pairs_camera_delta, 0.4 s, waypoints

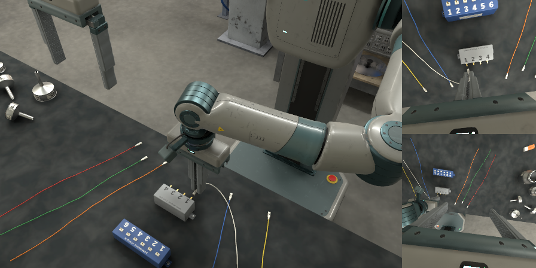R -226 -126 686, 0 68 74, -83 -41 38, 128. L -6 123 851, 0 68 73, -83 -41 38, 5. Camera 1566, 0 -68 -74

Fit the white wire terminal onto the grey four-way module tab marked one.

R: rotation rx=+0.0 ry=-0.1 rz=+0.1 | L: position x=-2 y=+2 z=-2 rotation rx=-0.1 ry=+0.0 rz=+0.1 grip=-5
